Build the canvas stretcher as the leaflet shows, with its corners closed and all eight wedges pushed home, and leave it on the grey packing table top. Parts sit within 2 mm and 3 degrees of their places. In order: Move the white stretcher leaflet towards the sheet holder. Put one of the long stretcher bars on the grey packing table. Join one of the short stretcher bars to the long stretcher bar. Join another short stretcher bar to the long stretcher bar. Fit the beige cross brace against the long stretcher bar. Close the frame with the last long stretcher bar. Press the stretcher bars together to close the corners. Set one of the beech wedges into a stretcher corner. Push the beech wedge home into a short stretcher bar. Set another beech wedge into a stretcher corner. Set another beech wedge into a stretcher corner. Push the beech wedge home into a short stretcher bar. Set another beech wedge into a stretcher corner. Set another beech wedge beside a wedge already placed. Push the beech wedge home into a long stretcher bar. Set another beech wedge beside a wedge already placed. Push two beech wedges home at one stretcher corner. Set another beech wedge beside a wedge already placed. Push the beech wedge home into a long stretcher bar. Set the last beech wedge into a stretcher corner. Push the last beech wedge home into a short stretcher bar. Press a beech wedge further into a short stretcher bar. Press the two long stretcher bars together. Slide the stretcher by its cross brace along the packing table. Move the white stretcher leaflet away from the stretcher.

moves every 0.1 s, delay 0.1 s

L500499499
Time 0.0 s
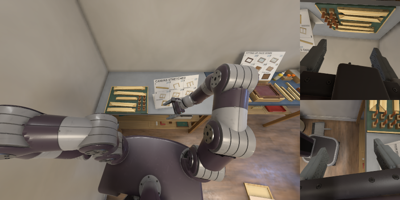C556 R528660334438578503482482597094e561552303 L435655308510565575402495518094e432548264

R501500499
R504502499502497498500
R509505499504493495500 L501500500
R514508499505489492500
R521512499507485489500
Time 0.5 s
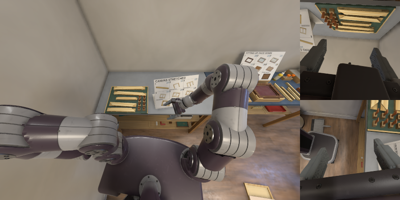C556 R531662333442581502475480595094e561552303 L436655308510565575402495518094e432548264

R527515502510480485500
R534516505513475482500
R540515510515470480500
R545513518516465478500
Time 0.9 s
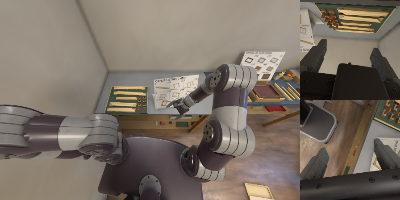C556 R544668335461592500441475576094e562553304 L436655308510566575402495518094e431548264

R548510527518461475500
R549505536521457473500
R547499545522452472500
R541491555523449470500
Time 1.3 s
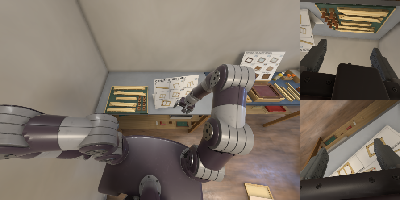C556 R564672348492599514403489520094e563555306 L435655308510566575402495518094e431548264

R532483563524446469500
R519476566525443469500
R505469566525440469500e504503507 Le501500500
R490463563526439469500
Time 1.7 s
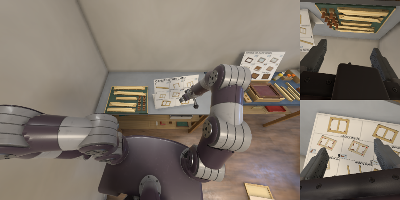C556 R574664376507586550424538447094e563557309 L436655308510566575402495518094e432549264

R473462555527438470500
R458463542528438471500
R448464526528438473500
R442468509527439476500
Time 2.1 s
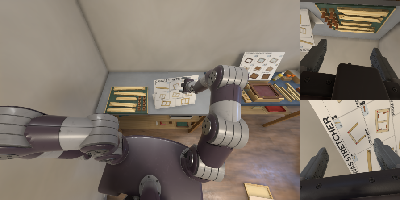C556 R560650397479562576512579439094e565559311 L435656308510566575402495518094e432549264

R442473493526440478500
R447480478524442481500
R455487465521444484500
R466493455518446486500
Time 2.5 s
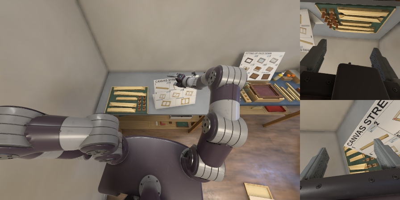C556 R537640392436550558565576507094e566560312 L435656308510566575402495518094e432549264

R478498449516448488500
R489501446512452491500
R498503447509456493500
R506503451506461494500
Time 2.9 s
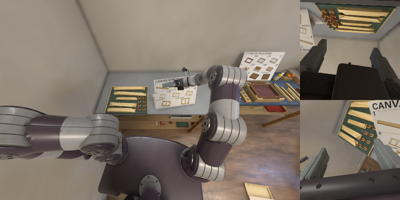C556 R529639371417554514548557567094e567561313 L435656308510566575402495518094e432549264

R512503456504465495500
R515502461502470496500
R516501468500475496500
R515500474499480497500
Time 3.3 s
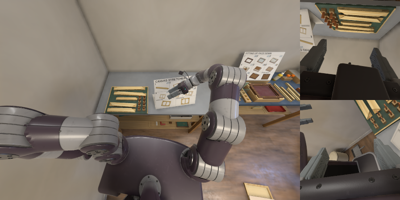C556 R534641353423560479515549586094e567562314 L435656308510566575402495518094e432549264

R512500481499485498500
R509500487499490499500
R504499493
R501499497500498500500
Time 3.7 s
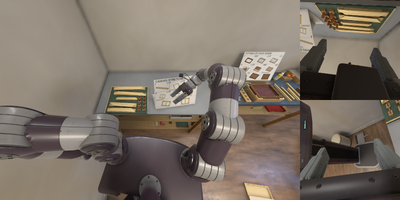C556 R539641347430562464500550587094e568562314 L435656308510566575402495518094e432549264

hold
hold
hold
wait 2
R500498498
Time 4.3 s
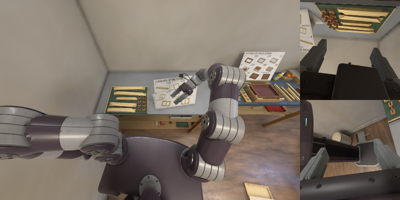C556 R539641346431562463499550587094e568563314 L435656308510566575402495518094e432549264

hold
R500499499
hold
hold
B505496502
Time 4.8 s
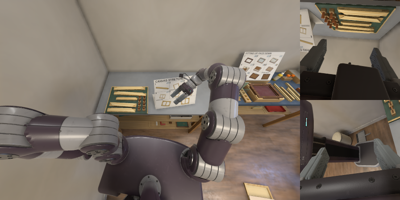C556 R539641346431562463499550587094e568562314 L435656308510566575402495518094e432549264

B515490507
B526482512
B535475516
B543470519
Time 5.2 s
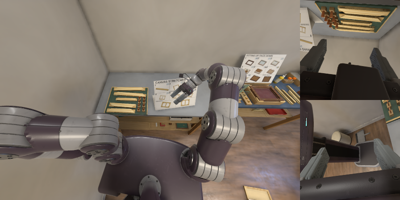C555 R540640347431563464499549587094e571563319 L436656309511565575402495518094e436549268

R504501503 B549467521
B551465522
B550465522
B547467521
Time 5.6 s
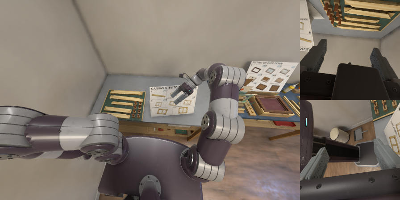C556 R539641346431562463499550587094e569562317 L435656308510566575402495518094e433549266

B542472519
B533477515
B523484510
B512491505
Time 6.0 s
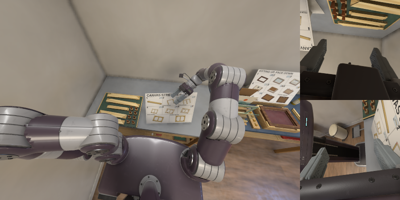C556 R538641345430562463499550587094e567562313 L435656307510566575402495518094e431549263

hold
hold
hold
hold
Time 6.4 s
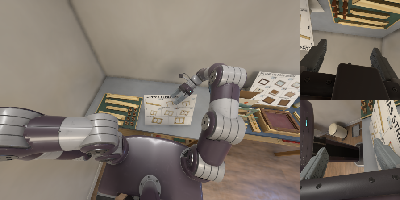C555 R539640346431562464499550587094e568562314 L435656308510565575402495518094e432549264

hold
hold
hold
hold
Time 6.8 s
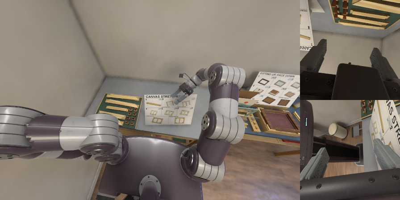C556 R539641346431562463499550587094e567562314 L435656308510566575402495518094e431549264

hold
L499500498
L498503498498503502500
L494507496495506504500
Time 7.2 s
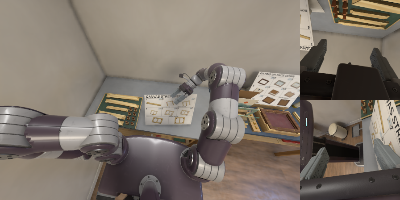C556 R539640346431562464499550587094e568562314 L435656308511566575402495518094e431550265

L488511494493510507500
L482515492491514510500e491501510
L475518493488517513500e488501515
L466519496486520516500e489501520
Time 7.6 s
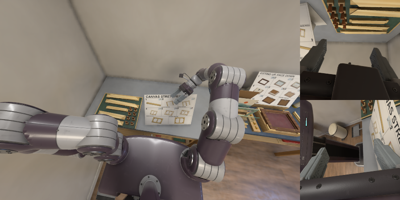C556 R539641346431562464499550587094e567562314 L429662306514576564408486536094e427550269

L458518502485523519500e490502524
L450516511485525523500e492502529
L444511524485526526500e494503535
L441505540486527529500e499503538
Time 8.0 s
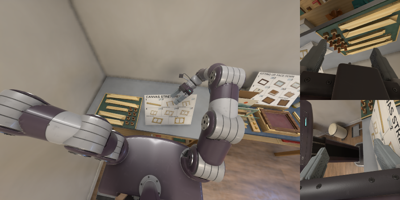C556 R539641346431562464499550587094e568562314 L410671310508591541433474570094e423552282

L443497557489528532500e504504542
L448487575491528534500
L456474594494526535500
L469461611499522537500
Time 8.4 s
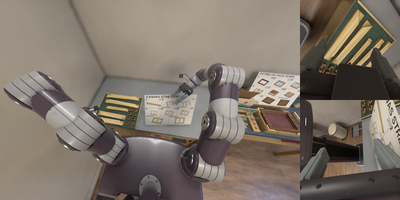C556 R539641346431562464499550587094e568563314 L387669338478594528482468593094e425554302

L484453619503517537500
L497458610503509533500e530523548
L511473590500501527500e530532547
Re500501500 L528486569497497520500e533538543
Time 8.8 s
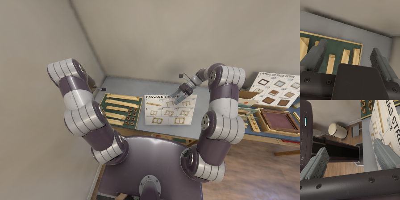C556 R539641346431562464499550587094e568562313 L381653385442574534517470594094e437562323

L543495553494496514500e535537538
Re500500501 L555503537492496508500e537536532
Re500500501 L561508525491497504500e537534525
Re500500502 L561511514490498501500e534531519
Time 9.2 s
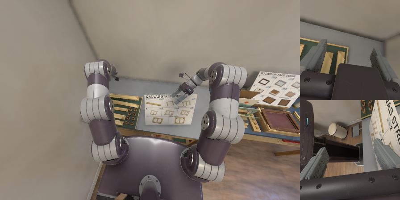C556 R539640346431562464499550587094e568561313 L401652406428566523515483597094e452577336

L556513507490499499500e531527515
Re501501502 L548512502491500498500e525523510
L537510499493500498500e519518506
Re500501502 L525506498496500498500e512512504
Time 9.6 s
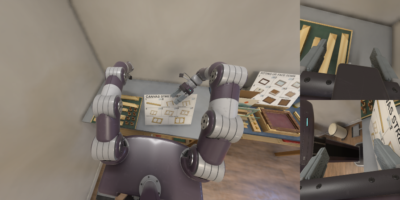C556 R539640345431562463499550587094e567561313 L424657409429569512514497599094e463586341

L512503498498500499500e506506502
Re500504500 Le501503500
hold
hold
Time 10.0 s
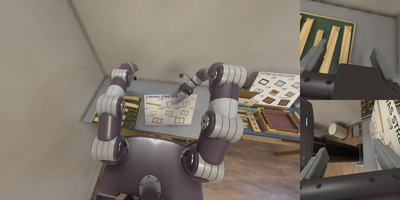C556 R539641346431562463499550587094e567562313 L429660409430570510514500599094e465588341

hold
hold
hold
L500498498
hold
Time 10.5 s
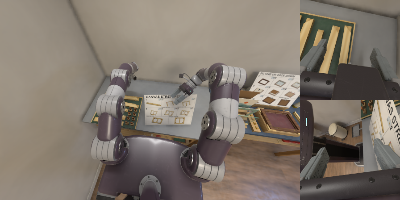C556 R539641346431562463499550587094e567562313 L429659409430570510514500599094e465588341

L500498498
hold
hold
R500499507500500500460 L500499498
R500498517500500500460
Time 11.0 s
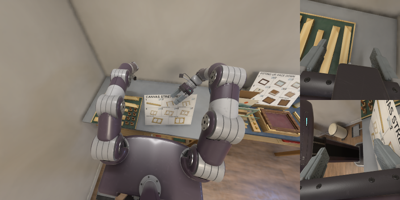C556 R539640347431562463499550587083e567563314 L429659409430570510514500599094e465587341

R499497526501500500460
R499498531501500500486
R499501533
R499506532500500500500
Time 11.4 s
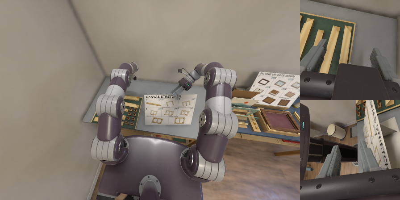C556 R539640360431562463499550587040e567572321 L429659408430570510514500599094e465587341

R499512530
R500518525
R500526513
R499530501
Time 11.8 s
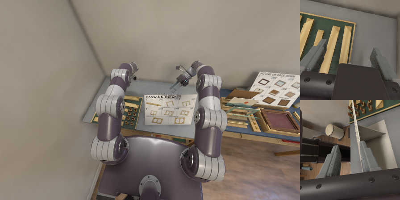C556 R538648370431562462498550586040e567587328 L429659408430570510514500599094e465587340

R499527492
R500522488501500500500
R501516489
R501511492
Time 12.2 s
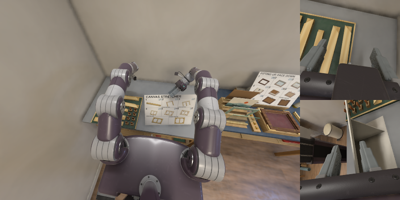C556 R538658367431562463498550587040e568590328 L429659408430570510514500599094e465587341

R500505495
hold
R500499499
hold
R500499498500500500460
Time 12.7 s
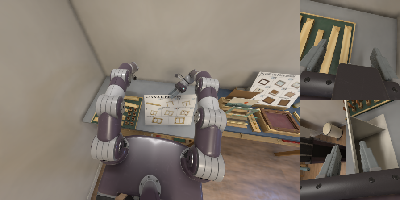C556 R538660366431562463498550587040e568590328 L429659408430570510514500599094e465587341

hold
hold
hold
hold
hold
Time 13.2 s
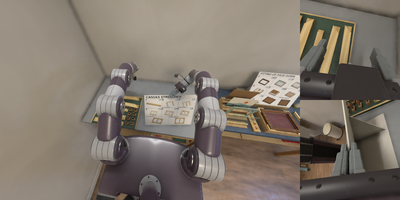C556 R538660366431562463498550587007e568590328 L429659408430570510514500599094e465587341

R500498499
R500496499
R500493499
R500491498
R500491498
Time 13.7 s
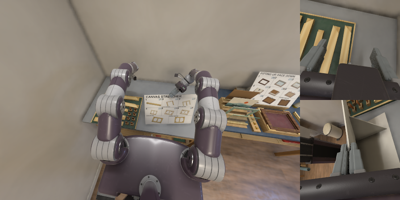C556 R538658366431562463498549587007e568588328 L429659408430570510514500599094e465587341

R500492498
R500493499
hold
R500498498
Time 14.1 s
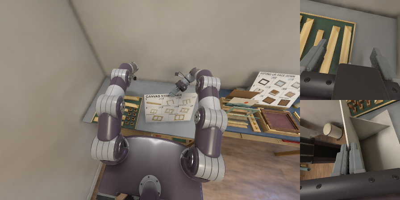C556 R538656366431563463498549587007e568587327 L429659408430570510514500599094e465587341

hold
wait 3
R500499497
hold
hold
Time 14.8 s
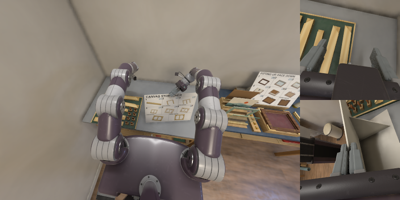C556 R538656366431562463498550587007e568586327 L429659408430570510514500599094e465587341

hold
R501493498503500501500
R501487498506501500500
R505482497508503500500
R510481496508506500500
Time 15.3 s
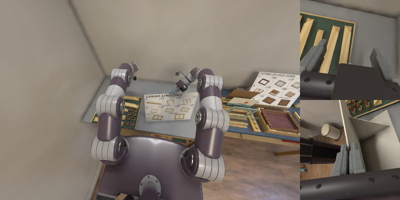C556 R539653366431565468500544590007e568579324 L429659408430570510514500599094e465587340

R519486498505511499500
R528493500502516499500
R531497500500518500500
R532498500500519500500
